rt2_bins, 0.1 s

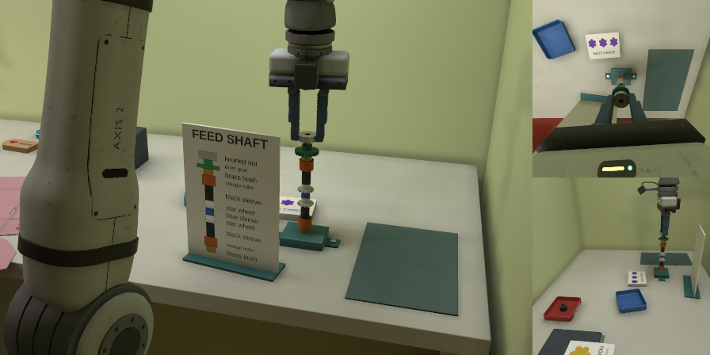R 513 8 185, 0 0 -100, 40 -92 0, 27. Camera -267 -440 483, 77 51 -38, 56 -83 0

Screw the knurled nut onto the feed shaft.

0 128 128 128 128 128 128 158
